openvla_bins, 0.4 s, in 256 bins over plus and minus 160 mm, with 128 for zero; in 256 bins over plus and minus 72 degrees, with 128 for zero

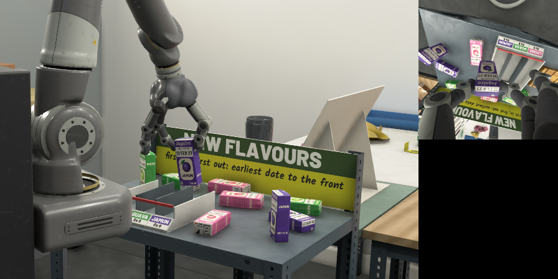R -61 6 1705, 18 89 42, -93 1 38, 44, tips 0 -37 176, 30 94 176, 0 30 178, -30 108 170. Base. Camera 560, 3 -98 -20

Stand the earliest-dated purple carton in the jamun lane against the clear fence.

109 141 145 139 142 137 49 128 128 128 128 128 128 128 128 128 128 128 128 128 128 128
